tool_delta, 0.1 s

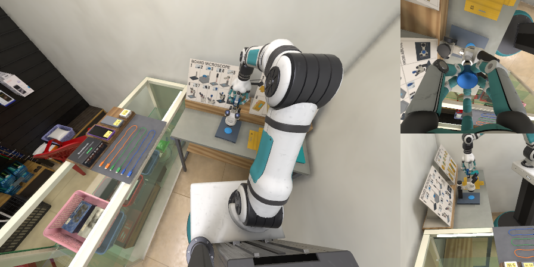R 220 542 616, 0 100 1, -84 1 -54, 35, tips 0 -25 146, 24 -8 146, 15 21 146, -15 21 146, -24 -8 146. Base. Camera 847, 0 82 57, 100 0 0

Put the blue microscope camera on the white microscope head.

R499499503500500500485t500521489i472509482m483477483r517476483l527509483 B500500500
